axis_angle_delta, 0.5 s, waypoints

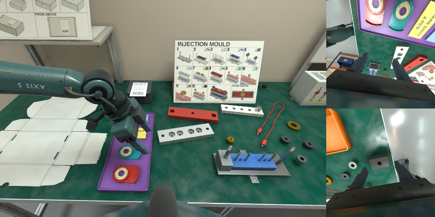R 295 -592 76, 0 1 -100, -100 10 1, 76. L 388 52 145, 0 -42 -91, 100 -2 1, 70. Base. Head 0 43. Camera 112 0 526, 73 0 -68, 0 -100 0

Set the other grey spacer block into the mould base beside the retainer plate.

right position: -0.2 -0.2 -0.4; rotation: -0.66 0.21 0.72 0.7
left position: 1.0 16.0 0.0; rotation: 1.00 -0.02 0.01 16.2
base: 0.0 0.0 0.0
